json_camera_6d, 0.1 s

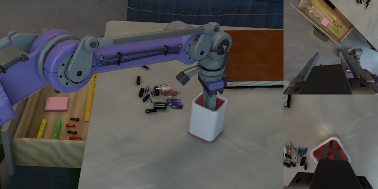R 184 53 1261, 5 76 64, 28 61 -74, 16. L -371 -305 1188, -5 82 57, 70 44 -57, 80. Camera 979, 5 -82 -57
{"right": {"position": [0.184, 0.053, 1.261], "rotation": [0.957, -0.222, 0.186, 0.285, 0.605, -0.743], "gripper": 0.016}, "left": {"position": [-0.371, -0.305, 1.188], "rotation": [0.716, -0.368, 0.593, 0.696, 0.438, -0.569], "gripper": 0.080}}

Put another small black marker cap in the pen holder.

{"right": {"position": [0.185, 0.023, 1.238], "rotation": [0.957, -0.222, 0.186, 0.285, 0.605, -0.743], "gripper": 0.016}, "left": {"position": [-0.371, -0.305, 1.188], "rotation": [0.716, -0.369, 0.593, 0.696, 0.438, -0.569], "gripper": 0.080}}
